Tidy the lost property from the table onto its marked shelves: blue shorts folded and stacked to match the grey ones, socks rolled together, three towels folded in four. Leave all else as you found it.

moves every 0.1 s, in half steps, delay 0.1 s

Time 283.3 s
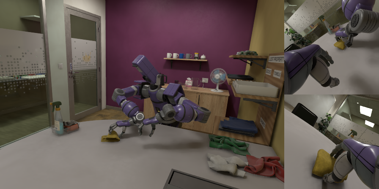C513 R456646542451586489416450482054t516516625i521584626m504587625r487587622e454585600 L511626511483598502597517485047t515484625i521422626m504422626r488421621e608597532

R496502499t501516495i500487497m500487499r500490500
R496502499t499497501i500498499m500495500r500494500
R496502499t498486504i500503501m500500501r500496500
R496504499t498474505i500512502m500509502r500504500
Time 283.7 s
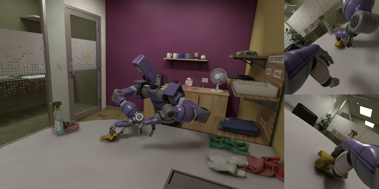C513 R455646542451586489416449482014t517540620i521568624m504572624r487577622e453586600 L511626511483598502597517485047t515484625i521422626m504422626r488421621e608597532

R496504499499500503500t498482504i501505502m500502502r500497500
R496504499t499484502i500506501m500504501r500502500
R497502499t500497500i500500499m500499500r500499500
R497504497
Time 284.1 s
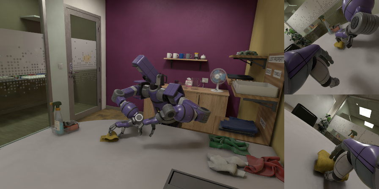C513 R454647542450586489416448482042t515518625i521576626m504576626r487577622e453587601 L511626511483598502597517485047t515484625i521422626m504422626r488421621e608597532

R495504498t500501500i500497500m500497500r500497500
R496504499t500504500m500499500r500495500
R496504499t501512498i500494499m500497499r500494500
R496506499501500502500t502522495i500488497m500494498r500495500
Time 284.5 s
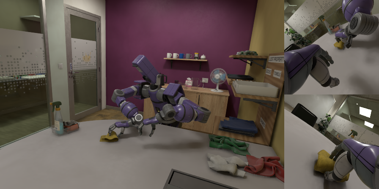C513 R454647542450586489416449482040t515520624i521575626m504575626r487575622e453587601 L511626511483598502597517485047t515484625i521422626m504422626r488421621e608597532

R496504499t503530490i500482495m501490497r500496500
R496502499t502524492m501491498r500496500
R496502499t501515495i499489498m500493499r500495500
R496504499t501511496r500495500
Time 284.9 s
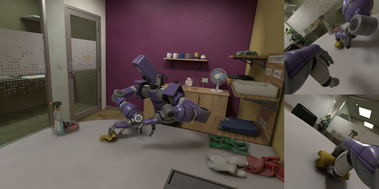C513 R453648541449585489417448482012t517540620i521565623m504568623r487570622e453587601 L511626511483598502597517485047t515484625i521422626m504422626r488421621e608597532

R496504499t501511496m500494499r500495500
R496504499t501511496i500488497m500494499r500495499
R496504499499500503500t501513496i500487497m500493499r500495499
R495504498t501515494i500487496
